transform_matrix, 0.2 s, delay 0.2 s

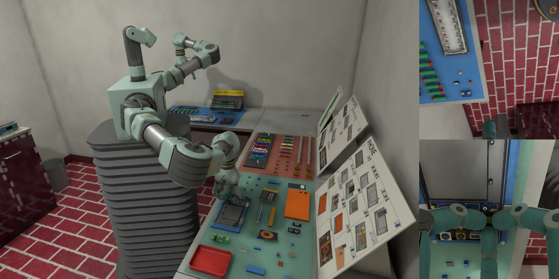R 352 -275 827, 1 2 -100, -61 79 0, 8, tips 0 -12 132, 11 6 133, -10 6 133. L 164 588 1122, 0 0 -100, 0 -100 0, 142, tips 0 82 147, 71 -41 147, -71 -41 147. Base. Camera 281 -1075 1450, 2 91 -42, 100 -4 -6
right matrix: -0.789 -0.614 0.013 0.352 -0.614 0.789 0.016 -0.275 -0.020 0.005 -1.000 0.827; gripper: 0.008; thumb: 0.000 -0.012 0.132; index: 0.011 0.006 0.133; middle: -0.010 0.006 0.133
left matrix: 1.000 0.000 -0.002 0.164 0.000 -1.000 -0.001 0.588 -0.002 0.001 -1.000 1.122; gripper: 0.142; thumb: 0.000 0.082 0.147; index: 0.071 -0.041 0.147; middle: -0.071 -0.041 0.147
base: 0.000 0.000 0.000

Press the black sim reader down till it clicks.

right matrix: -0.789 -0.614 0.000 0.354 -0.614 0.789 0.002 -0.273 -0.001 0.001 -1.000 0.827; gripper: 0.000; thumb: 0.000 -0.005 0.133; index: 0.004 0.002 0.132; middle: -0.004 0.002 0.133
left matrix: 1.000 0.000 -0.002 0.164 0.000 -1.000 -0.001 0.588 -0.002 0.001 -1.000 1.123
